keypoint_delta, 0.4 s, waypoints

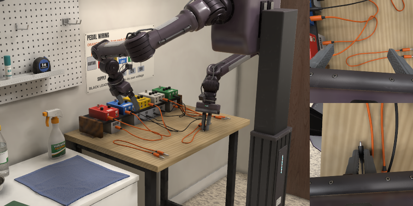R 249 726 2035, -13 95 -28, -89 1 45, 10. L -112 559 1874, 37 88 30, 62 0 -78, 110. Base. Camera 741, 0 28 96, 100 -1 0

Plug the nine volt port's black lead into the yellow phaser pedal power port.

R497454501489500506506500498 L500500500 B500500500
